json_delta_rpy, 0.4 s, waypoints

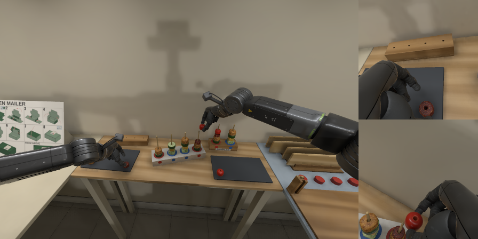R 618 -13 178, -7 34 -94, 98 20 0, 13, tips 15 27 124, 15 65 125, 7 45 65, -10 42 58, -21 40 53. L 472 340 58, 18 -30 -94, -86 -52 0, 30, tips 15 -16 125, 15 -78 126, 6 -44 74, -10 -40 66, -22 -39 59. Base. Camera 89 16 547, 83 14 -54, 16 -99 0

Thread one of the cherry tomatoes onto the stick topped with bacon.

{"right": {"position": {"x": -6.1, "y": 14.7, "z": -3.3}, "rotation": {"roll": 0.0, "pitch": -0.1, "yaw": 0.0}, "grip": 0.00, "thumb": {"thumb_x": 0.9, "thumb_y": 7.7, "thumb_z": -1.7}, "index": {"index_x": 1.0, "index_y": -7.9, "index_z": -2.0}, "middle": {"middle_x": 0.0, "middle_y": 0.0, "middle_z": -0.1}, "ring": {"ring_x": -0.1, "ring_y": 0.1, "ring_z": -0.2}, "little": {"little_x": 0.8, "little_y": -0.7, "little_z": 0.2}}, "left": {"position": {"x": -0.2, "y": 0.0, "z": 0.0}, "thumb": {"thumb_x": 0.0, "thumb_y": -0.3, "thumb_z": 0.0}, "index": {"index_x": 0.2, "index_y": -0.6, "index_z": 0.0}, "middle": {"middle_x": 0.0, "middle_y": 0.0, "middle_z": 0.1}, "ring": {"ring_x": 0.0, "ring_y": -0.1, "ring_z": 0.0}, "little": {"little_x": 0.2, "little_y": 0.8, "little_z": 0.0}}, "base": {"forward": 0.0, "left": -0.1, "turn_left": 0.0}}
